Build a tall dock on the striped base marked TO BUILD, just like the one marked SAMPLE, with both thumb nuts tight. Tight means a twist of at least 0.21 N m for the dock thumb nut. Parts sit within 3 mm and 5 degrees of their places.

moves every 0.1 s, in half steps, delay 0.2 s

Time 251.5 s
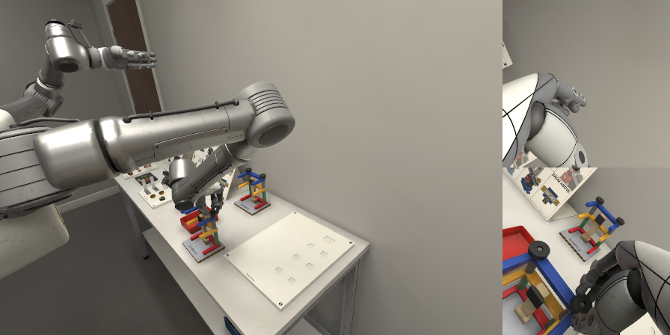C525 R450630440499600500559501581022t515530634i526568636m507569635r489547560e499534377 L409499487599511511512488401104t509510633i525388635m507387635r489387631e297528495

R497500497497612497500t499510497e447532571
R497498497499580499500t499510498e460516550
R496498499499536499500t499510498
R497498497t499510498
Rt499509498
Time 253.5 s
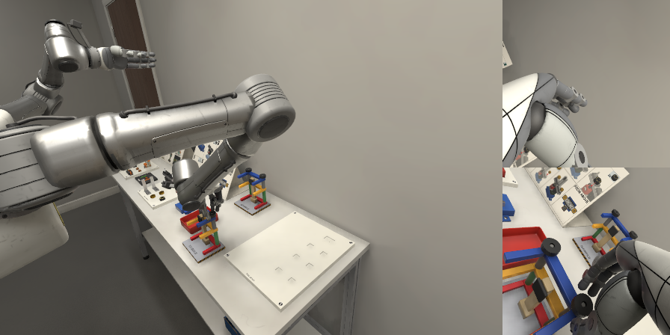C525 R450630440501600499524500597038t514524634i526578635m507578635r489545568e501528373 L409499487599510511512488401104t509510633i525388635m507387635r489387631e297528495

R501496499500392503500
R500496500500390503500
R500498500499390504500
R500498500497392503500e475514561
R500498500497392500500
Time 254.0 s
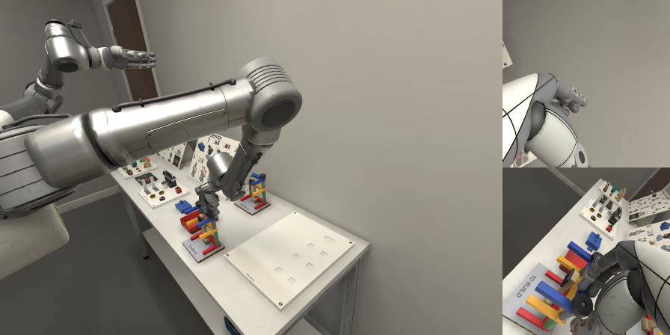C525 R450630440502600501431501573037t514524634i526577635m507577635r489544571e501521369 L409499487599511511512488401104t509510633i525388635m507387635r489387631e297528495

R500498500497392500500
R499496501497390500500
R497498500497390500500e448532585
R497498500499390499500
R499500499499394499500
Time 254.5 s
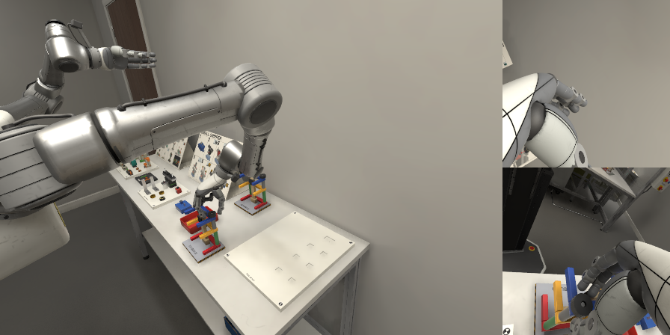C525 R450630441500600501402500482037t514524634i526577635m507577635r489544571e493524386 L409499487599511511512488401104t509510633i525388635m507387635r489387631e297528495

R497498500497424497500
R497498500497464497500
R500498497
R501498496
hold
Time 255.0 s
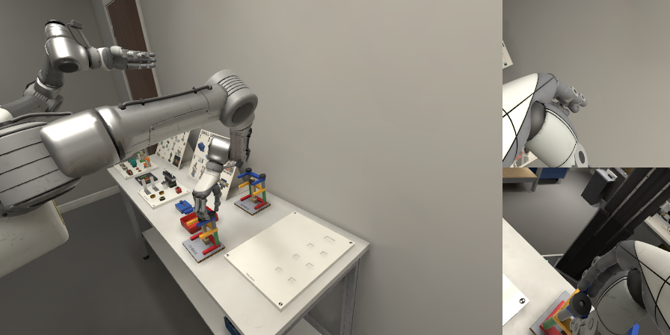C525 R450630441500600500439500420037t514524634i526577635m507577635r489544571e482527401 L409499487599510511512488401104t509510633i525388635m507387635r489387631e297527495

hold
Rt500501501i500498500m500498500
Rt500503501i500495500m500495500
Rt501504500m500495500
R501498496t501505500i500495500m500495500
